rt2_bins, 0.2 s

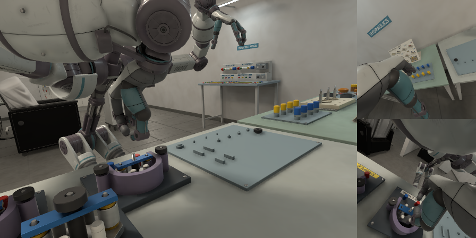R 607 -373 106, -6 0 -100, -94 34 6, 10, tips 24 36 133, 26 80 135, 9 54 92. L 539 380 347, 0 0 -100, -100 0 0, 119, tips 22 14 152, 30 -130 154, 6 -130 154. Camera 940 -677 241, -55 80 -23, 83 55 -7

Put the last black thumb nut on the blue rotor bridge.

0 128 128 128 128 128 128 195 128 115 141 128 145 142 126 134 151 128 128 128 128 128 128 0 128 128 128 128 128 128 128 128 128
